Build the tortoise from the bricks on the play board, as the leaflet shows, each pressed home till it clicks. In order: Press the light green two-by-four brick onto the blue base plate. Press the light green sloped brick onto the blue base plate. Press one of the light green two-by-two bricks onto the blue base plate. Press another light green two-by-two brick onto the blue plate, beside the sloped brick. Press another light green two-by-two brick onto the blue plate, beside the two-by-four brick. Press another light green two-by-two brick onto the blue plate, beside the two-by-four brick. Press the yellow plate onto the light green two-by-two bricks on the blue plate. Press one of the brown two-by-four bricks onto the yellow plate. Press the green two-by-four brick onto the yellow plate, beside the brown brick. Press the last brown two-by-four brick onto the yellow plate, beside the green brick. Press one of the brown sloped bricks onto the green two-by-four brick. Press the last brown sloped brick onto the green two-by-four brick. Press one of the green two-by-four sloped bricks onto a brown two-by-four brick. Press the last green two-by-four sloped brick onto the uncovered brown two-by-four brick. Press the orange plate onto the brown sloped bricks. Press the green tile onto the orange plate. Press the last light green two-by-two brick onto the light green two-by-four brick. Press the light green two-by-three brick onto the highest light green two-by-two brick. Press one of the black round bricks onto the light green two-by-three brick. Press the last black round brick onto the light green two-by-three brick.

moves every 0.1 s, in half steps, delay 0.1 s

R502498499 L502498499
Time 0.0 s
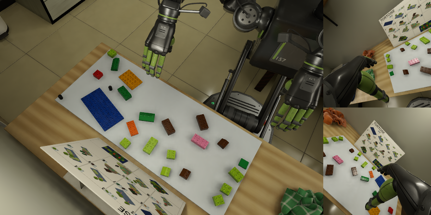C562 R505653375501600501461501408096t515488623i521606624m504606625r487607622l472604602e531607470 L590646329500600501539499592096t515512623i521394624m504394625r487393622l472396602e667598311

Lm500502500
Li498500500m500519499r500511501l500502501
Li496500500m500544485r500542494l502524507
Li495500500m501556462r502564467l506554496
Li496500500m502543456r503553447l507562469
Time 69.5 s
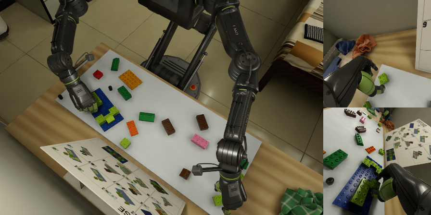C562 R434709359500600500562500422016t515524624i515565626m507545563r490543556l478542551e414657451 L555705270500600500474500596033t515486624i515421625m507456574r490460566l479461560e571647368

hold
hold
hold
R499500503t502518495i504481493r500500501
Rt503529490i505470487m499500501l500499501
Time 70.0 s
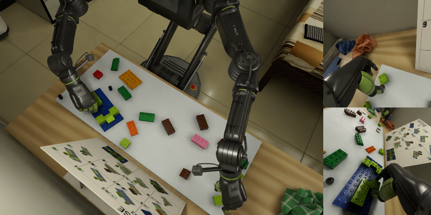C562 R434709359500600500562500422016t514524624i515565626m507545563r490543556l478542551e414657451 L555705270500600500474500596033t515486624i515421625m507456574r490460566l479461560e571647368

R500504504t504536486i507465483
R500508504i505465483
R498510505r500500499l500501499
R496512506t507535486m500500499
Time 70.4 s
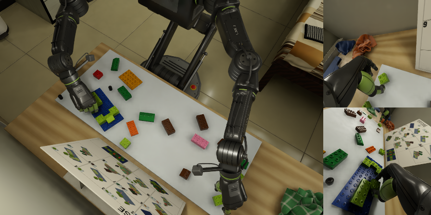C562 R434710359500600500562500422015t513525624i516564625m506545563r490543557l478541552e414657451 L555705270500600500474500596033t515486624i515421625m507456574r490460566l479461560e571647368

R496516506
R495520504
R496522506
R496526506
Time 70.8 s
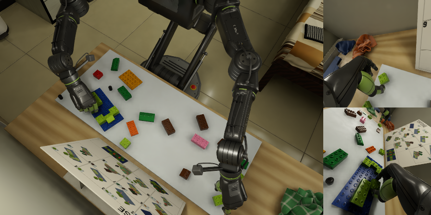C562 R434710359500600499562499422015t513525624i516564625m506545563r490543556l478542551e414657451 L556704271500600500474500596033t515486624i515421625m507456574r490460566l479461560e571647368

hold
hold
R496510506t506532488i506468485e499496498
R497500503t505527492i505472489
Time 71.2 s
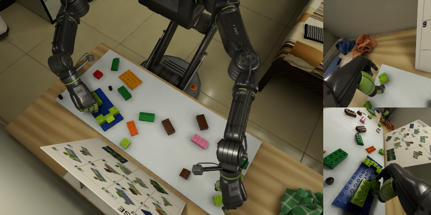C562 R434710359500600499562499422015t513525623i516564625m506545562r490543556l478542551e415658451 L556704271500600500474500596033t515486624i515421625m507456574r490460566l479461560e571647368

R497498503t504524494i504475491
Rt502521494i504478492
Rt501520495i504480493
Rt500518495i503481494
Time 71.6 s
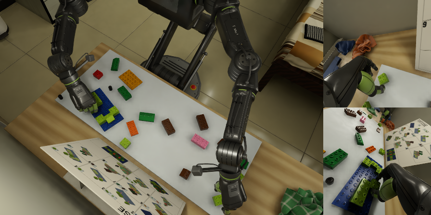C562 R434710359500600500562500422016t515524624i515565625m506545562r490543556l478542551e414656451 L555705270500600500474500596033t515486624i515421625m507456574r490460566l479461560e571647368

Rt500517496i503482494
Rt500516496
hold
Ri502483495
Rt499515497i502484495
R500498500
R501500497
hold
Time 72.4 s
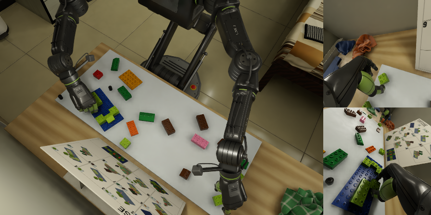C562 R434710359500600500562500422016t514523624i515565625m506545562r490543556l478542551e414656450 L555705270500600500474500596033t515486624i515421625m507456574r490460566l479461560e571647368

hold
Rt499516496
R499498503498498501500
hold
hold
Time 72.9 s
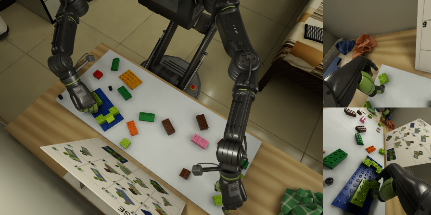C562 R434710359500600500562500422016t514523624i515564625m506545562r490543556l478542551e415656450 L555705270500600500474500596033t515486624i515421625m507456574r490460566l479461560e571647368

hold
R499500503t499525492i504477491m500500501r500500501l501499501
Rt501537486i506466484
R499504503i506466483
R499508503t501537486i506465483r499500500
R500510504l500501499
R500514504m500501500
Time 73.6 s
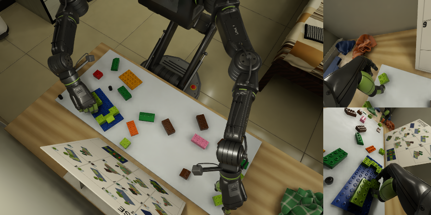C562 R434710359500600500562500422015t514524624i516564625m506544563r490543557l478541552e414657450 L555704271500600500474500596033t515486624i515421625m507456574r490460566l479461560e571647368

R497518503
R498518505
R498520505
R497524503
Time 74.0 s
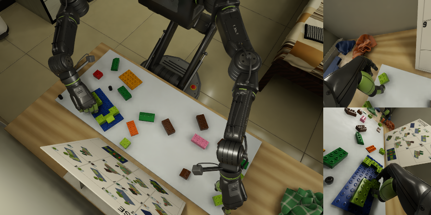C562 R434711359500600499562499422015t514524624i516564625m506545563r489543556l478542551e415657450 L556704271500600500474500596033t515486624i515421625m507456574r490460566l479461560e571647368

Rt505536486i506465483r500501499
hold
hold
R499510503t502520495i503481494 L500520500t500495500i500505500
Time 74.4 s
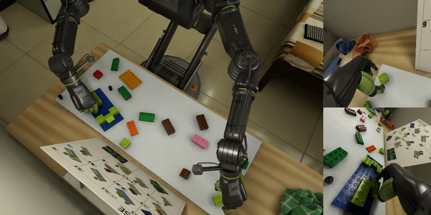C562 R434711359500600499563499422016t514524624i516563625m506545563r490543556l478542551e415658450 L556704271500600500474500596033t515486624i515421625m507456574r490460566l479461560e571647368

R499498503t499500500i501500500r500499500 L501538502500498500500
R499496503t499498500i500502500 L501536502t500495500i500505500
Rt499496500i500504500 L502520504t500496500i500504500
R500496504500500500500t499492500i499511500m500499503r500499502l500499502 L503506505t500496500i500504500
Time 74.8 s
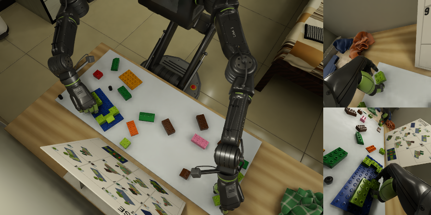C562 R434711358500600500563500422020t514521625i516565625m506545563r490543556l478542551e415657450 L556712270500600500473500596026t515481624i515426625m507456574r490460566l479461560e569650368

Rt500493500i499512500m500499505r500499504 Li500504500
R502490504t501497500i499508500m500500506l501498506 Lt500496500i500504500
R501484502t501501500m500500506r500499506l501497504 Li500504500
R499472503m500500505l501498505 Lt500496500i500504500
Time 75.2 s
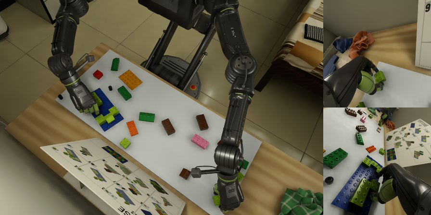C562 R434710359500600500563500422031t514515624i515577625m506544568r490542559l478541553e415657450 L556712271500600500473500596020t515478624i515430625m507456574r490460566l479461560e570651368

R499464503m500499504r500500503l501499504 Lt500496500i500504500
R502474504t500501500m500499503r500500502 Lt500499500i500502500
R502490504r500500502 Lt501494499i501507499m500500499r500500499l500500499
Lt501489497i502512496m500500497r500500497l500500497
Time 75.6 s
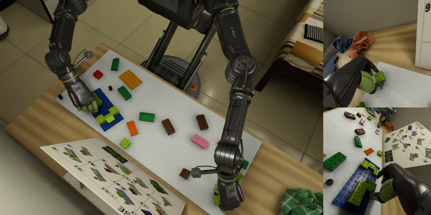C562 R434705359500600500563500422029t515517625i515577625m506544573r490541564l479539559e414654450 L556712271500600500473500596017t515476624i515432626m507456574r490460566l479461560e570651368

Lt501486497i502514496
R502496504r500499501 L498494505t501485497i502514496m500500497r500500497l501500497
R511494515500504500500 L493482510m500500497r500500497l501499498
R521492528500510500500e473492523 L486470517500498500500m500500497l501499498e516474501
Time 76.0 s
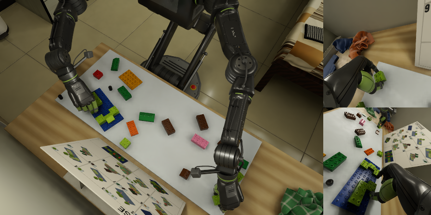C562 R434705359500600500562500422028t515517625i515577625m506543574r490540566l479539559e414654450 L556712271500600500473500596015t515475624i516434625m507456571r490460563l479461556e570651368

R532490545500522500500e458482539 L467462533500496500500m500500497r500500497l500500498e529468506
R544488557500534500500 L448458550500494500500m500500497r500500497l500500498
R550488565500544500500 L431460565500492500500
R553486564499548498500 L420464574500492500500m500500497r500499497l500499498
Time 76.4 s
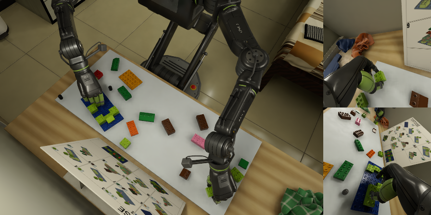C562 R442703369499600500546501411028t515517625i515577625m506543574r490540566l479539559e405650459 L547704279500600500469500595015t515475624i516433625m507456567r491460559l479460554e577645369

R553486564499550498500 L414468577500492500500
R553486564501552497500 L412472578500490500500e485480496
R553486562501552497500 L411478580502490499500m500499498r499499499l500499499
R552486560500552500500 L410480581502492499500
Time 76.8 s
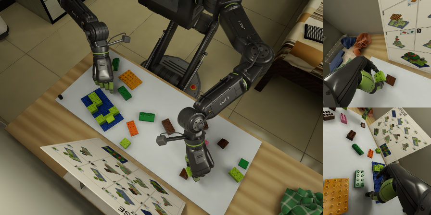C562 R454700383500600500510500400028t515517625i515577625m506543574r490540566l479539559e401645464 L529698295500600499463501593015t515475624i516433625m507456564r491459557l479459552e579640369

R553486562500552500500 L410482581502492499500
R553486562502552499500e527496463 L411484580502492499500r500498499l500500499e449492490
R551488563502552499500e536496455 L411486580500492500500e440492490
R551490563502552499500e546498448 L411488580500490500500e435492492
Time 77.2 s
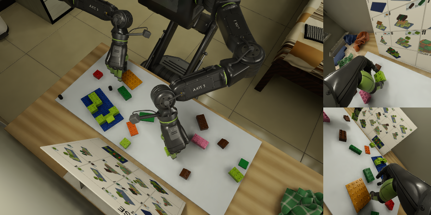C562 R465698395500600500471500404028t515517625i515577625m506543574r490540566l479539559e404644459 L510695312500600500457500590016t515475624i516433625m507455563r490457556l478458551e571638368

R553492564502548499500e552504445 L411492580502490499500e429494495
R553492562502542499500e555492448 L410492581502492499500e418496498
R541496551502532499500e550476455 L409494579500492500500e418500503
R528500538503522501500e542474467 L411496580500490500500e411502508
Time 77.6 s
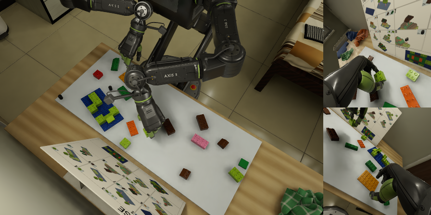C562 R474696407500600499444500417028t515517625i515577625m506543574r490540566l479539559e415644448 L492694328500600500451500587016t515475624i516433625m507455563r490457556l478458551e555637366

R516500521503512501500e525486482 L411500580500490500500e407498514
L411504580502492499500e403480523
L411506580502492499500e402472532
R499498503500500500500 L411508580501492502500e401480539
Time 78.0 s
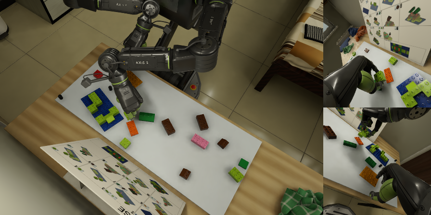C562 R478696412500600500435500424028t515517625i515577625m506543574r490540566l479539559e420640444 L471695347500600500445500583016t515475624i516433625m507455563r490457556l478458551e535635370

L415518579500492500500e400498546
L418526575500492500500e404516551
R501500502 L429536566501492502500
L446542551501492502500
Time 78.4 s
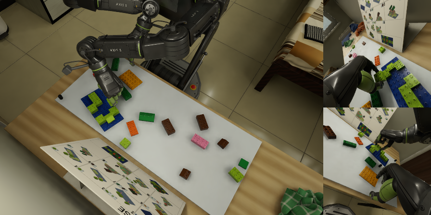C562 R478696412500600500435500424028t515517625i515577625m506543574r490540566l479539559e420640444 L452700364500600500439500579016t515475624i516433625m507455563r490457556l478458551e513634379

L468538530e463548526
L486528513498498501500
L498518505e495532504
L501508502e498526501
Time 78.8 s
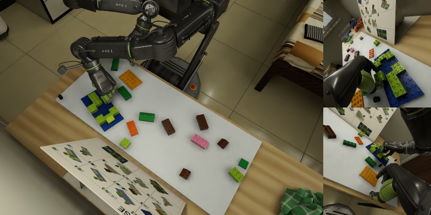C562 R478696412500600500435500424028t515517625i515577625m506543574r490540566l479539559e420640444 L446707369500600500437500577016t515475624i516433625m507455563r490457556l478458551e504643386

hold
hold
hold
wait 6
R503498501 L504500500t502486496
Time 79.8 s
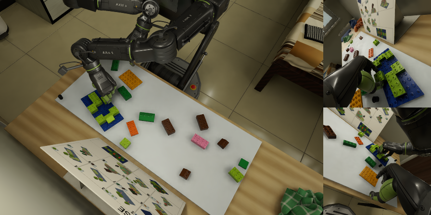C562 R478696412500600500435500424028t515517625i515577625m506543574r490540566l479539559e420640444 L446708369500600500437500577016t515475624i516433625m507455563r490457556l478458551e505646386

hold
R503500501
hold
hold
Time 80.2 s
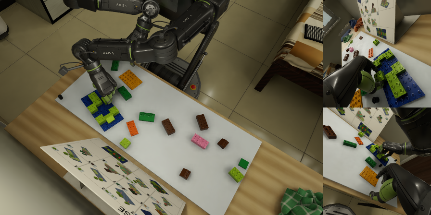C562 R478696412500600500435500424028t515517625i515577625m506543574r490540566l479539559e421640444 L446709369500600500437500577016t516475624i516433625m507455563r490457556l478458551e505646385

L496502500500498500500
L493506499
L496508500500498500500
L500508500
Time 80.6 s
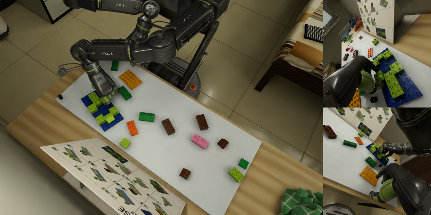C562 R478697412500600500435500424028t515517625i515577625m506543574r490540566l479539559e421640444 L445710369500600500436500577016t516475624i516433625m507455563r490457556l478458551e504647386

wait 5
Lt502477493i503523492m500500501r500501501l501500501
L503502501t504466487i505533486
L501506502t504465486i506534485
L502510504r500499499
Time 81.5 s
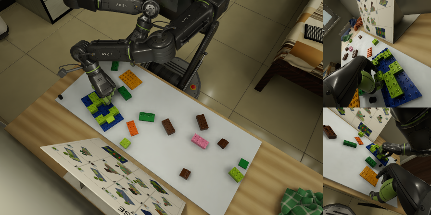C562 R478696412500600500435500424028t515517625i515577625m506543574r490540566l479539559e421640444 L445711369500600500436500577015t515474624i516434625m507455564r490458557l479458551e504647387

L502512504m500500499l500500499
L502514504
L502514504
L502516504
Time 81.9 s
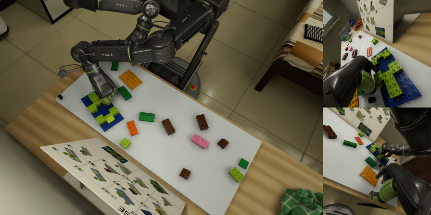C562 R478696412500600500435500424028t515517625i515577625m506543574r490540566l479539559e421640444 L445711369500600499436500576014t515473624i515434625m507455563r490457556l478458551e503648387

L500520504e500526504
L500522504e500528504
L502524504
hold
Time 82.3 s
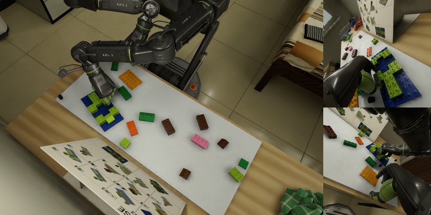C562 R478696412500600500435500424028t515517625i515577625m506543574r490540566l479539559e420640444 L445712369499600499435500576014t515473624i515433625m507455563r490457556l478458551e503650387

R499498498
hold
L502520504t503474491i505527490
L501508502t501491498i502510498
L500498500t500501500i500499500
L500496500t499503500i498497500
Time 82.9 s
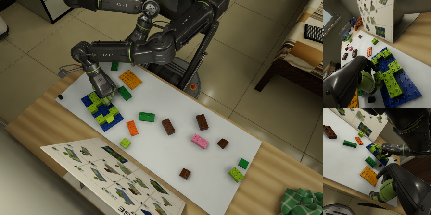C562 R478696412500600500435500424028t515517625i515577625m506543574r490540566l479539559e420640444 L445712369500600499435500576015t515474624i516433625m507455563r490457556l478458551e503650387

Lt500504500i499495500
L501490502500500500500t501517500i500483500m500501505r500502504l500501503
L503482503t501528500i500473500m500501506
L505472502t500523500i500478500m500500506r500502507l501502506
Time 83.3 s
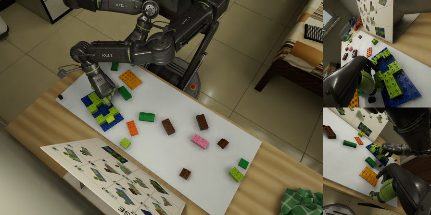C562 R478696412500600500435500424028t515517625i515577625m506543574r490540566l479539559e421640444 L444711369500600500436500576031t515484624i515422626m507456565r490458557l478459552e504650387

L513464499500502500500t500513500m499500506r500500504l500501503
L534454493500506500500t500503500m499500505r500500503e534460469
L559448489500510500500m500501504r500500502l500500502
Re500500500 L582456482500512500500e578428449
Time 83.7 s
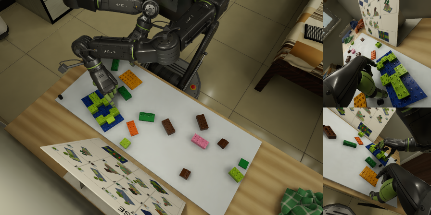C562 R478696412500600500435500424028t515517625i515577625m506543574r490540566l479539559e421640444 L448704368500600500437500578057t515502624i515405626m506456572r490459562l478460556e507645383

L596470480500512500500m500500501r500500502e592434451
L605478478502512499500m500500501r500500502l500500502e603460455
R500500500 L607488479502512499500e610482461
R494502492e499482503 L606490478500512500500r500501501e609486470
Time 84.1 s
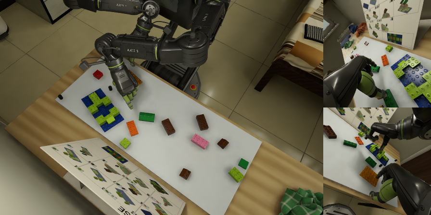C562 R478696412500600500435500424028t515517625i515577625m506543574r490540566l479539559e421641444 L471697363499600500446500584057t515502624i515404626m506456574r490459565l478461558e527633372

R488508483500502500500e497470503 L605498480499512498500l501500501e609492479
R485508481500504500500e495482504 L605502480499512498500e611496487
R484508479500506500500e495498504 L605504478502512499500e617496495
R484508479500508500500 L605506478502514499500
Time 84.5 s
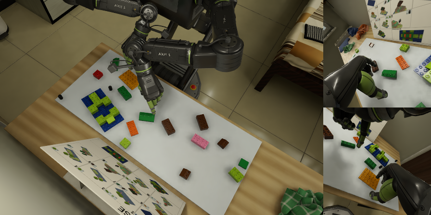C562 R476698408500600500434500425028t515517625i515577625m506543574r490540566l479539559e420637444 L494697358499600500454500589057t515502624i515404626m506456574r490460566l479461560e552631367

R484510479500508500500 L604506481499514498500
R485510481500508500500 L604508481499512498500
R485510481500508500500 L603512479499512498500
R485512481 L603514479500512500500
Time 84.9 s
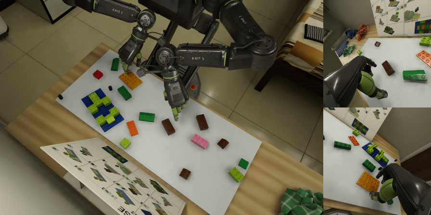C562 R472701403500600501429501429028t515517625i515577625m506543574r490540566l479539559e420638445 L517699353500600500463500593057t515502624i515404626m506456574r490460566l479461560e579632370

R486512484497502499500 L603514479500512500500
R491510491 L597514482500510500500
R495506498 L586516485500510500500
R498502501 L566516490499508498500
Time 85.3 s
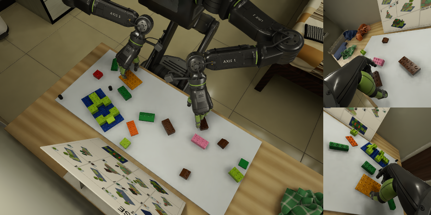C562 R470704399500600500428500430028t515517625i515577625m506543574r490540566l479539559e419640445 L539702348500600501471499596057t515502624i515404626m506456574r490460566l479461560e604638382

L543512493499506498500
L521504497
hold
R499498503 L498498501
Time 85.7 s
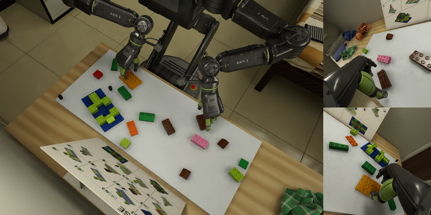C562 R470704399500600500428500430028t515517625i515577625m506543574r490540566l479539559e419640445 L547705346500600500475500597057t515502624i515404626m506456574r490460566l479461560e614641391

hold
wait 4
R497498503 L497496503
hold
hold
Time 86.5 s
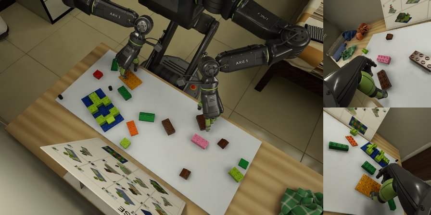C562 R470704399500600500428500430028t515517625i515577625m506543574r490540566l479539559e418640445 L547705346500600500475500597057t515502624i515404626m506456574r490460566l479461560e613641390

hold
R499518503
R499538503
R499538503e508516494
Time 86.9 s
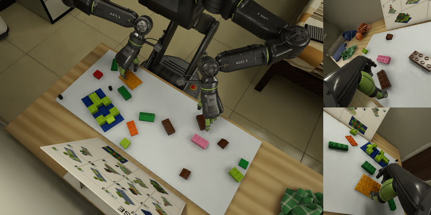C562 R470705399500600500428500430028t515517625i515577625m506543574r490540566l479539559e418641445 L546705346500600500475500597057t515502624i515404626m506456574r490460566l479461560e613641390

R499528503 Le501498502
R499514503
hold
R499500503
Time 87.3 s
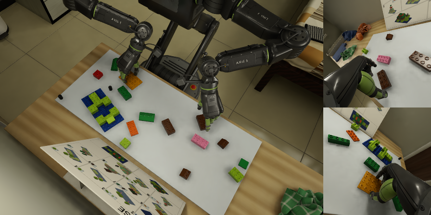C562 R470712399500600500428500430028t515517625i515577625m506543574r490540566l479539559e419643445 L546705346500600500475500597057t515502624i515404626m506456574r490460566l479461560e613641390

hold
Rt500505500i500495500
hold
Rt500505500i500495500
Rt500505500i500494500
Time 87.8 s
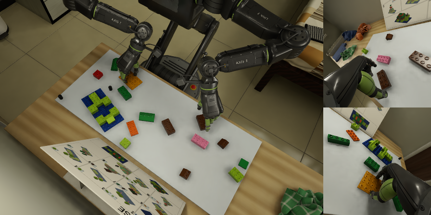C562 R469712399500600500428500430024t515520625i515574626m506543574r490540566l479539559e419644445 L546705346500600500475500597057t515502624i515404626m506456574r490460566l479461560e613641390

Rt501505500
Rt500505500i500494500
Rt501503499i501495499
Rt501509498i501490498m500500498r500501498l500501499
Rt501514496i502485496m500500497r500500497l500500497
Rt501515496i502484496m500500497l501500497
Rm500500497r500500497l501500497
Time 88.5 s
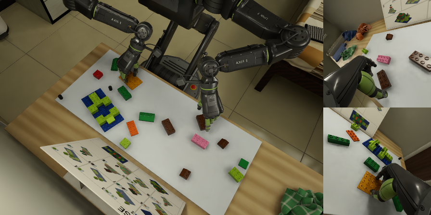C562 R469712399500600500428500430020t515522625i515572626m506543572r490540564l479539558e419644445 L546705346500600500475500597057t515502624i515404626m506456574r490460566l479461560e613641390

Rm500500497r500500497l501501497
Rm500500497
Rm500500497r500500497l500500498
Rm500500497l500500498
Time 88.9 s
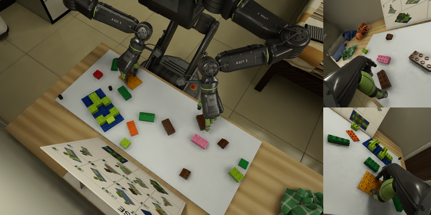C562 R469712399500600500428500430020t515522624i515572626m506544569r490540561l479540555e419644445 L546705346500600500475500597057t515502624i515404626m506456574r490460566l479461560e613641390

hold
Rm500500497r500501498l500501498
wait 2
R498482501500502500500m500501498r500501499l500501499
R497464497
